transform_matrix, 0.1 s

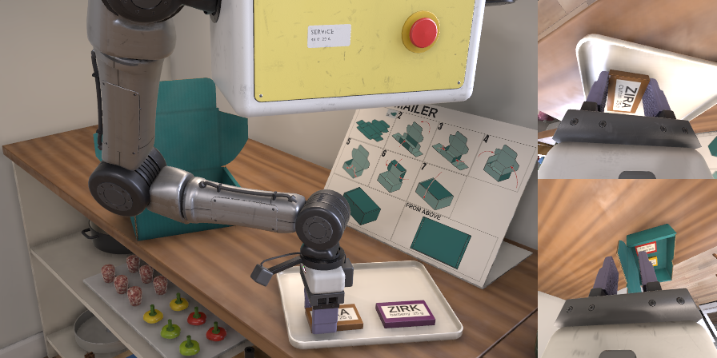R 552 -16 1049, 0 1 -100, -100 2 0, 34. L 41 -7 822, 0 -1 -100, 99 -13 0, 53. Base. Camera -707 275 1402, 89 -23 -39, -25 -97 0
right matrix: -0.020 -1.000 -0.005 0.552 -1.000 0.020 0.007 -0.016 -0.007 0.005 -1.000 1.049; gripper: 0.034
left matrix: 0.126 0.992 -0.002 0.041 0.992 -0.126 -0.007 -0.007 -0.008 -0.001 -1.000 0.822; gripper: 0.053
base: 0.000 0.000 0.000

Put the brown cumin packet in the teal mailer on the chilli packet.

right matrix: -0.020 -1.000 -0.005 0.551 -1.000 0.020 0.007 -0.016 -0.007 0.005 -1.000 1.049
left matrix: 0.096 0.995 -0.002 0.047 0.995 -0.096 -0.008 -0.006 -0.008 -0.001 -1.000 0.841; gripper: 0.045
